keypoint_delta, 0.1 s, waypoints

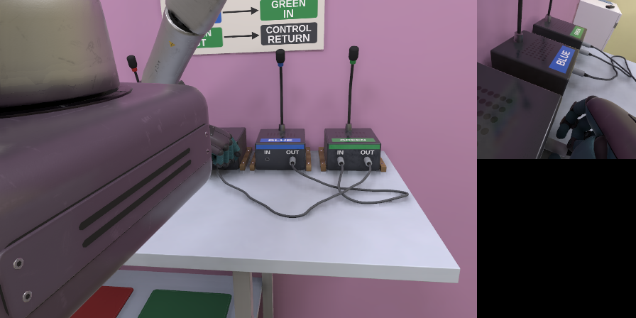R -59 308 879, 7 93 36, 99 0 -17, 9, tips 17 30 106, 18 64 107, 6 44 72, -10 40 63, -21 40 56. Base. Camera 328, -2 32 95, 100 5 0

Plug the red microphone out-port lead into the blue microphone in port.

R498497496495499501504499499t500499500i499502500m500500502r500500502l500500502
